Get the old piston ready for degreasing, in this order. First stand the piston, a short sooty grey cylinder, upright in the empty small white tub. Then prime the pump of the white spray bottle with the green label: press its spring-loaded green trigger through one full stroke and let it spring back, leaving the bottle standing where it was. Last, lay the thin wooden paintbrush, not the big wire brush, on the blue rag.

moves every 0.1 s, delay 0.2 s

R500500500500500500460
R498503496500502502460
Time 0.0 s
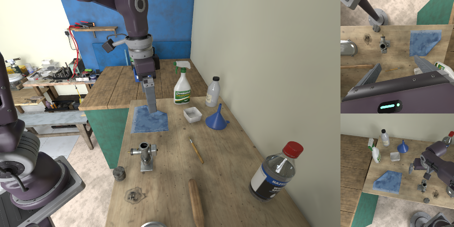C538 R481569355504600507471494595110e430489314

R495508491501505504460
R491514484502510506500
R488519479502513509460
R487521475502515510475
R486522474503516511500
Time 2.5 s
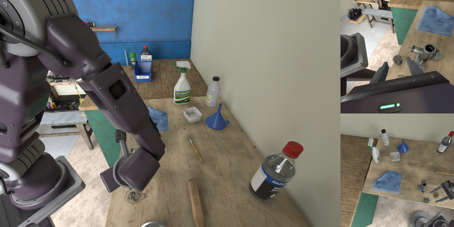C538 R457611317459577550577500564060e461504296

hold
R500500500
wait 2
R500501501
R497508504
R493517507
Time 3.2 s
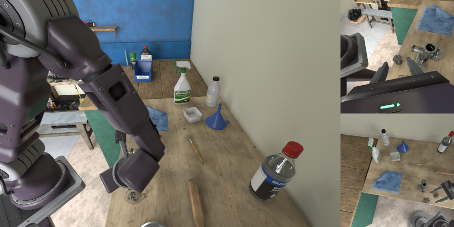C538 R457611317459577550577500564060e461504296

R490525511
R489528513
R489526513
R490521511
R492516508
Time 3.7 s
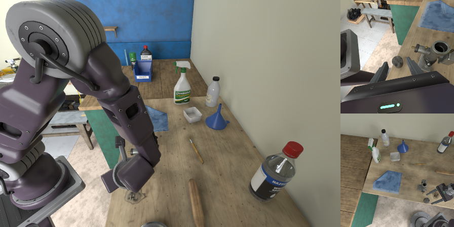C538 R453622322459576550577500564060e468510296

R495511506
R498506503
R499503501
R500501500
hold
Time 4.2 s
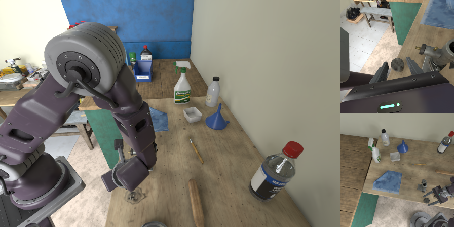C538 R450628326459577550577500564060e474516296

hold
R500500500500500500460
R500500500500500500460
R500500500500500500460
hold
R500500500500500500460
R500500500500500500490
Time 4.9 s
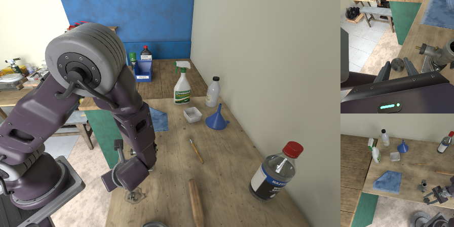C538 R450628326459577550577500564041e474516296

R500493500500500500490
R500482500500501500490
R500468501500503500500
R499456503500505500500e459462510
R500448506499508500500
R501445510499512500500
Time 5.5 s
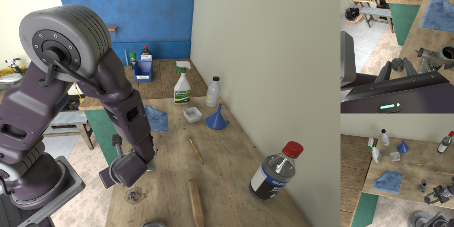C538 R450621326460577550578500562041e468509297

R509449516500515500500
R521458524501515500500
R534469531502512501500
R543480535503510501500
R547487537503509501500
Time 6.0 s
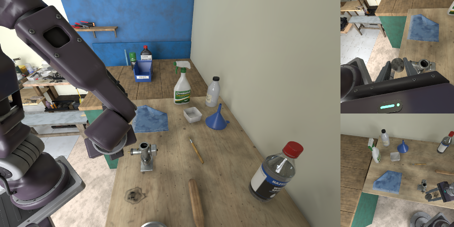C538 R454596332473579555590500545041e440492302

R548490537502509500500
R548491537502509500500
R548493538502509499500
R547495539503510499500
R546498541502512500500
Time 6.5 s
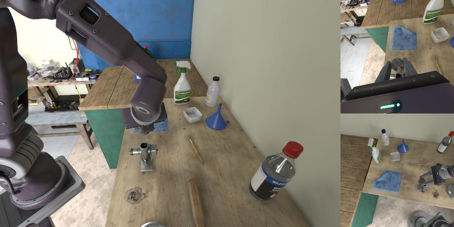C538 R477589349480577560595501531041e446494307

R545502542502514500500
R544506544501515499500
R542510545501516499500
R539514546501517499500
R536518546501518499500
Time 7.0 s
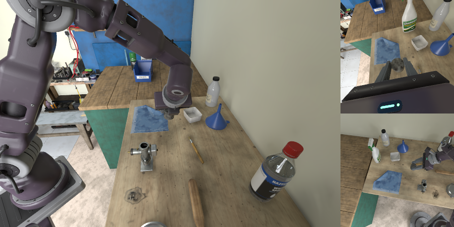C538 R499589370492576564599501512041e456502316

R534521547500520499500
R532523545500520499500
R530524544500519499500
R528522542500518499500
R524519536500516499500
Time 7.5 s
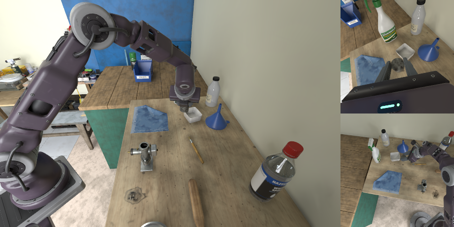C538 R517598393512576563598501481041e462512331

R520515529500513499500
R515512522500510499500
R510508515500507499500
R506505508
R503502504500502500500
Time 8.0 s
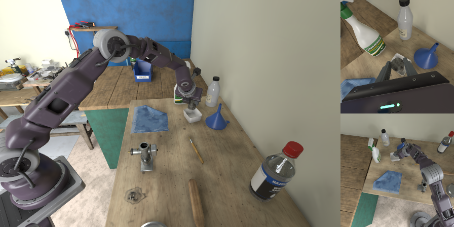C538 R528607409527577558591500458041e462524348

hold
hold
hold
R502508504
R503516507
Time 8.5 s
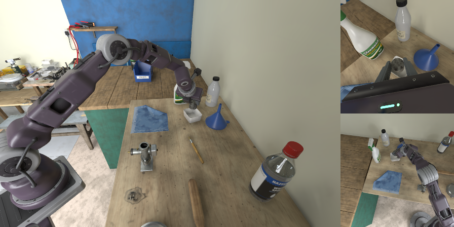C538 R530608412529577557589500454041e462527350

R503523508
R504524507e507519507
R502525504501500500500e507518505
R501524502
R500521500
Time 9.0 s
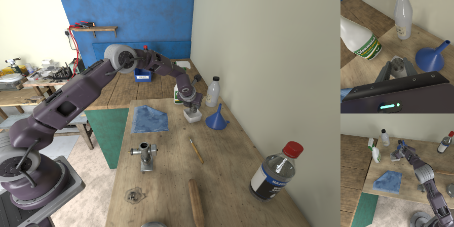C538 R531617415529577557589500454041e465533353

R500517500
R500512499
R500508499
R499505500
hold
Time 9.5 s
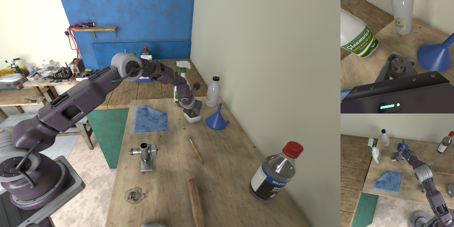C538 R532626415529576558589500454041e468539354

R500501500
R500501500
hold
hold
R500501500500500500510
R500501500500500500506
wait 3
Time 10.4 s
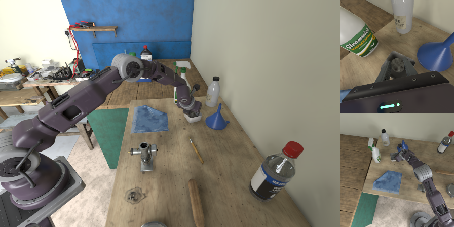C538 R531627415530576558589500454041e468540354

hold
R500495500
R500487500
R499476501500499500500
R498465503502498500500
R495458508505495499500
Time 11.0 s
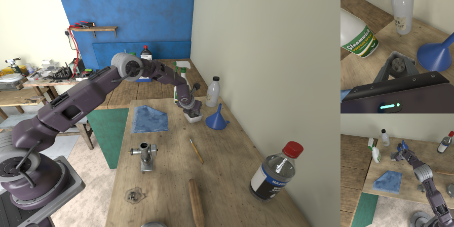C538 R531625415530576558589500454047e467539354

R491454515509491498500
R487454520511488497500
R486455521513487497500
R485455521514487497500
R485455521514487497500
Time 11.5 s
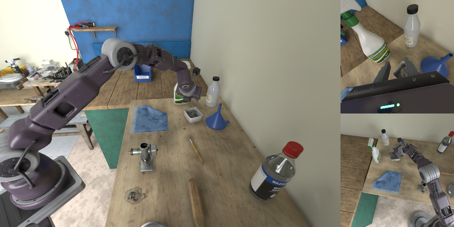C538 R528605420524569568593502464047e466528348

R485456520513487497500
R486458519513487497500
R487461518512488497500
R489466515511490498500e503502497
R490473512509492498500
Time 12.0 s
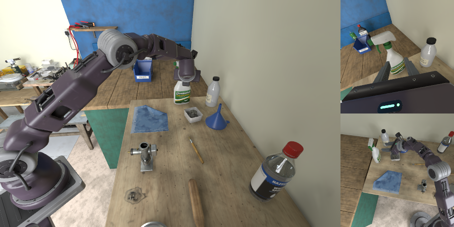C538 R520582431510551586599502487047e468524340

R493480509507494499500
R495486506505496499500
R498492503
R499497502501499500500
hold
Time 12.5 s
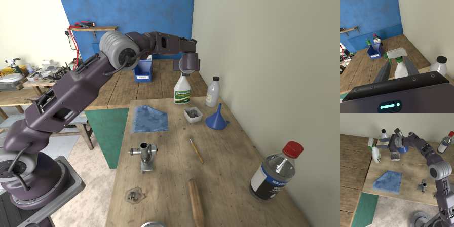C538 R516569436500538592600500500047e470525339

hold
R500500500
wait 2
R500508503500499500540
R500517506500498500540
R500525509500497500540
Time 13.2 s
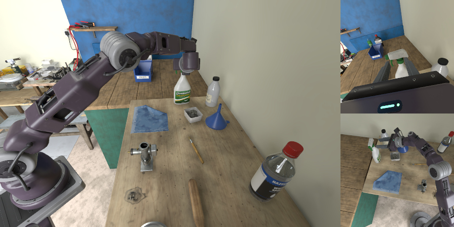C538 R515569437499538593600500501047e470525339

R500528512500497500540
R499527519500497500500
R499522524
R499517528
R499512527
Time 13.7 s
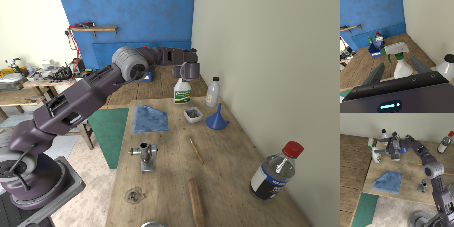C538 R515580442495538592600500506088e473536344

R499509522
R499506516
R500503509
hold
R501500501
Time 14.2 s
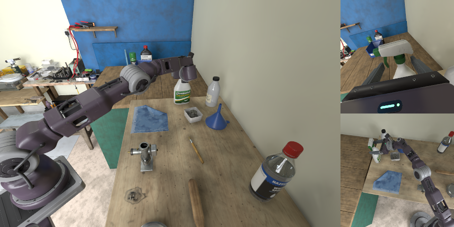C538 R515586453494538592600500507088e472550354

hold
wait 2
R500500500500500500460
R500500500500500500460
R500500500500500500460
hold
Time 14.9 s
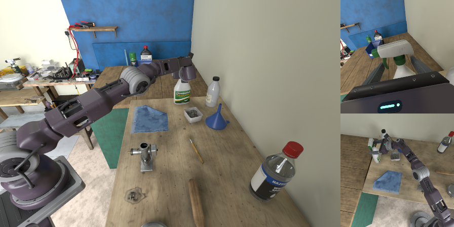C538 R515587455495538592600500506088e472551355

hold
R500500500500500500473
R499499500
hold
hold
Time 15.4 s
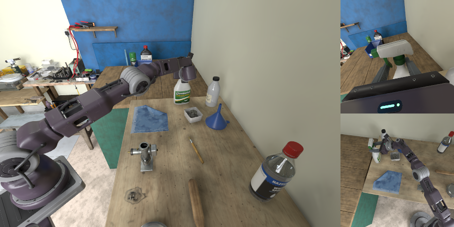C538 R515587455495538592600499506052e472551355

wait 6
R499498500
hold
hold
hold
R500498499501500501540
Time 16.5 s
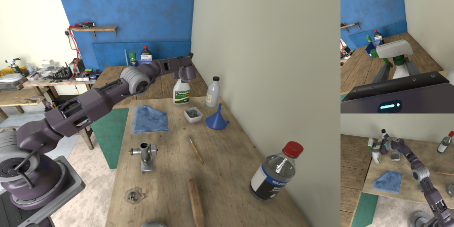C538 R514587455494538592600500506050e471551355

R500498499501500501540
R500499500500500500540
R500499500500500500540
R501501499500500500536
hold
R500501500
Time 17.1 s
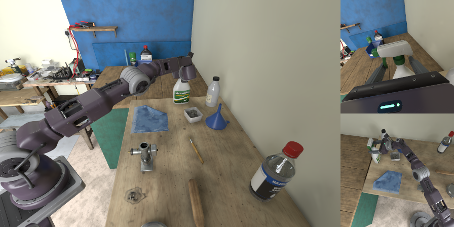C538 R514586455494537593600500506087e472551355

hold
R500500499
R501496490
R502492479
R502487466
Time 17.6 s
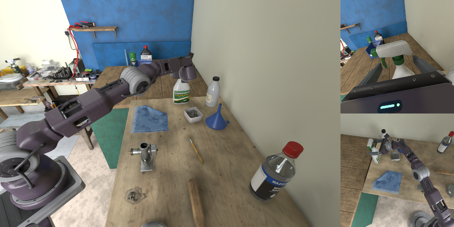C538 R515586455494537593600500506102e472551355

R502487457499499500500
R505496448496498499500
R507509445493497499500
R508518443492496499500
R508522443491495499500
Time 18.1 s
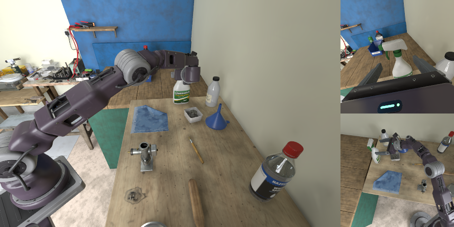C538 R516582437494539592600499506102e475534340

R508523443491495499500
R509523443491495499500
R509523443491495499500
R509524443490495499500
R509523444490496499500
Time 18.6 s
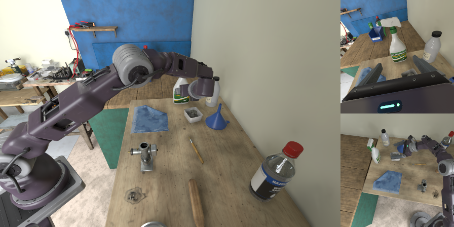C538 R520592409490551585599498513102e479529327

R509524442490496499500
R509523442491496499500e507506485
R509523443491496499500
R509523444491496499500
R509522445491496499500
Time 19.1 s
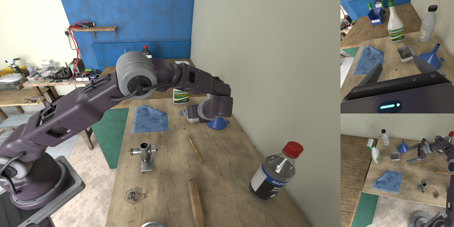C538 R525603380485564576598499520102e482531317

R509520450492496499500
R507517458493496499500
R505513468494497499500
R504509477
R502506487497499500500
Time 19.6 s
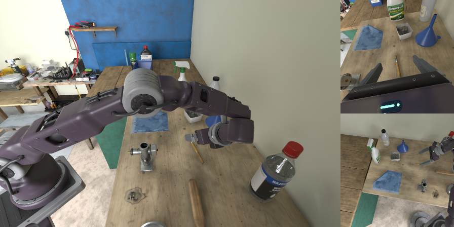C538 R529613354482573566596500527102e486536309

R501503493
hold
hold
hold
R500500500
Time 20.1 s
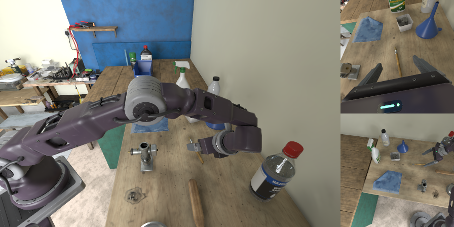C538 R530616347481576562596501529102e487538307

hold
R500501500
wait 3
R498509506500500500460
R496519513500500499460
R493527517500500499460
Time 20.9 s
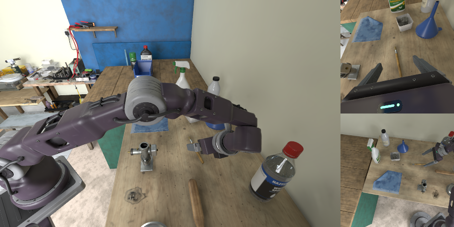C538 R530616347481576562596501528102e487538307

R493528518
R494525516
R496522514499500500460
R497516510499500500475
R498511507
